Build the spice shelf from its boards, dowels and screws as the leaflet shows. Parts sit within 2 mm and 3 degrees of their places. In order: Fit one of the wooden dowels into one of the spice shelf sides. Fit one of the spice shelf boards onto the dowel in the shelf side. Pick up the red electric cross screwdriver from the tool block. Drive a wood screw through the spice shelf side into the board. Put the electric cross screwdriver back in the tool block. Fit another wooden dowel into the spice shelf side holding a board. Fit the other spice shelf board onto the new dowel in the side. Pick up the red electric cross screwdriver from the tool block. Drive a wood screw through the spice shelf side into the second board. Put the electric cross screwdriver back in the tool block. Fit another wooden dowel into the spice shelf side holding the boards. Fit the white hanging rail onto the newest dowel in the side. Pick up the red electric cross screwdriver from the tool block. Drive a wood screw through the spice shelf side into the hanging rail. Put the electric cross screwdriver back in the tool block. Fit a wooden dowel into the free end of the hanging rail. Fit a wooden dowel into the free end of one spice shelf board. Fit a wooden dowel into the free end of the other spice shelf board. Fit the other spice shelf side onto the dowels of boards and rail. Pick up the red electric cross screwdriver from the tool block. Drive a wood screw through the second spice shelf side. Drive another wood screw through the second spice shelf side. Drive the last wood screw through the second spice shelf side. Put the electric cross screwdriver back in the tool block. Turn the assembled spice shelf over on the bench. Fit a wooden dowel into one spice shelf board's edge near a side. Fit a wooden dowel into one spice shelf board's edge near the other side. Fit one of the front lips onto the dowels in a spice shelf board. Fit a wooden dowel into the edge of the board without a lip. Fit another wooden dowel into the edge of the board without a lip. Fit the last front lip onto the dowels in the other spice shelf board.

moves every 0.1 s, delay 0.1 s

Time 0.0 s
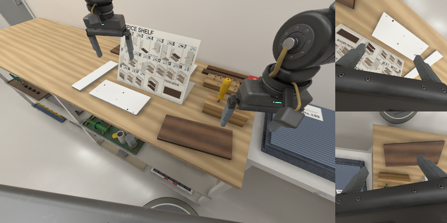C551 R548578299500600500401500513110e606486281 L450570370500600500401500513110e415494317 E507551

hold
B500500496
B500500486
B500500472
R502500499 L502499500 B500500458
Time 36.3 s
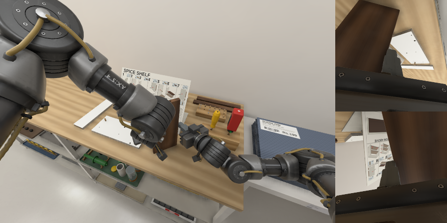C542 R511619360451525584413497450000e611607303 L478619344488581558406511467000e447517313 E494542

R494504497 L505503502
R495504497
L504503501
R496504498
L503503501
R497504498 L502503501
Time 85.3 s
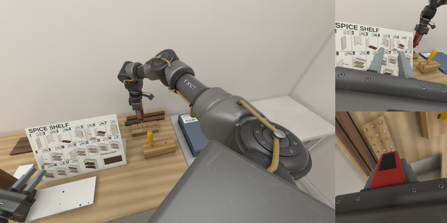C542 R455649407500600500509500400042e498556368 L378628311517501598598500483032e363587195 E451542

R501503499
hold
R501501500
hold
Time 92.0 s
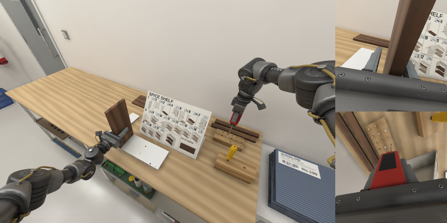C542 R590638387501600500438500422042e596549328 L432660392548500588588500452028e392615289 E494542

L500500499500500500472
hold
hold
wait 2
L499497499
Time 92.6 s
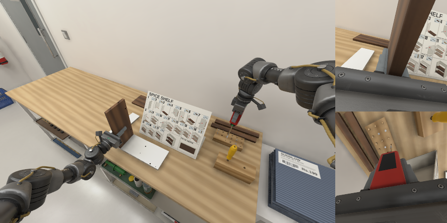C542 R590638387500600500438500422042e596549328 L432660392548500588588500452015e392615289 E494542

L499494499499500500500
L500488500497500497500
L501482499495500493500
L503479498490500486500
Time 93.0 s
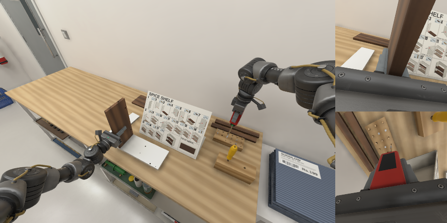C542 R590638387501600500438500422042e597549328 L432658392548502588588498452015e390612289 E494542

L505481496486500481500
L508486495484499478500
L510492493484498478500
L513496491483498477500
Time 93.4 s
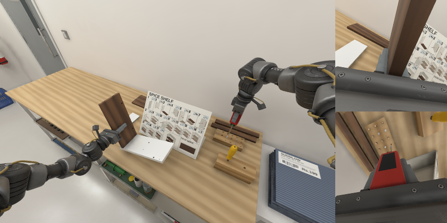C542 R590638387501600500438500422042e596549328 L435653391548508587583463458015e380605288 E494542

L514496490483498477500e493495498
L516496488484498478500
L517496488485498479500
L520497486484498478500
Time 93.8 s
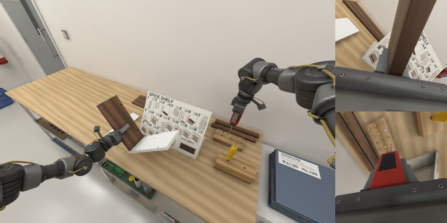C542 R590638387501600500438500422042e596549328 L440652387548513587570435471015e378604287 E494542

L521496486484497477500
L523495484484497476500
R499497499 L524495484484497476500
R497490497500498500500 L526495483485497476500
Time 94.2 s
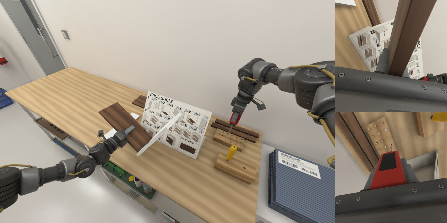C542 R590638387501600500438500422042e596549328 L450652381549518585544410494015e377606284 E494542

R493480496500495500500 L527494483485497476500
R487467494500491501500 L527495481485497476500
R482457492500488501500 L527493481486497476500e505509497
R478451489500486500500 L527494481486497476500
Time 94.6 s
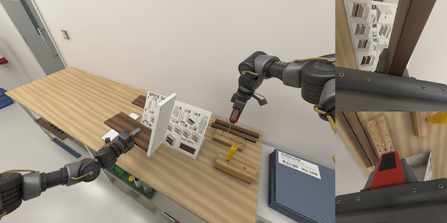C542 R586629385500600500445500417042e597544327 L460651375551520584517402513015e378609283 E494542

R476449488500485500500e497462493 L527492482487497476500
R473447488500484500500e491458493 L527493482487497476500
R471447488499484500500e487458491 L526492482488497476500
R469446487500484500500e483455490 L526492483488497475500
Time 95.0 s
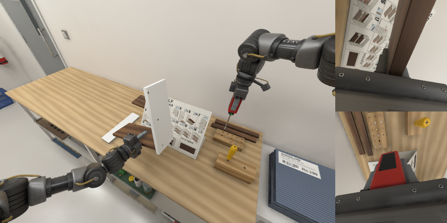C542 R575606381500600500466500406042e595525323 L472648367553519583479409534015e383616280 E494542

R467448486500484500500e480456489 L524492484488497476500
R466451485500484500500e480462489 L523492484488497476500
R466454485500484500500e479468490 L523491484489498476500
R465458485500485500500e476467488 L521491486490498476500
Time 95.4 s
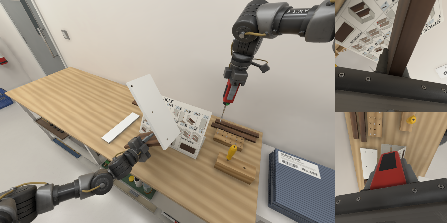C542 R563589376500600500485500401042e590512320 L481646362555515582451426546015e387620278 E494542

R462460484500485500500e473467487 L520491488490498476500
R458463482500485500500e472472488 L517491489490498477500
R454465480500484500500e471476489 L514492490491498479500
R450469479500483500500e468476488 L511493491491499479500
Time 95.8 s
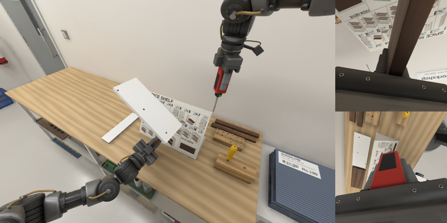C542 R547574370500600500507500400042e580500315 L488643358556509582429455554015e392626274 E494542

R448474478500483500500e466477486 L509495492491499478500
R448481478500484500500e467482488 L507499495492499479500
R449487479500485501500e469489492 L505504496493499482500
R449493479499485501500e470493495 L503509497495500487500
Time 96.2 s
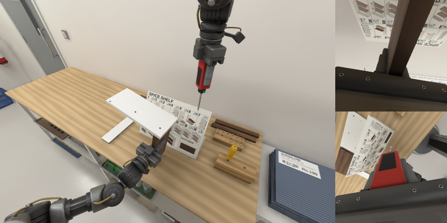C542 R527565362500600500530500405042e567491310 L492643356556503583418488556015e397631270 E494542

R449497479500485500500e469496496 L502512498497500492500
R447501478500485500500e468499497 L501511499
R445504477500484500500e466502497 L500508499
R446506478500485501500e465503496 L500505498
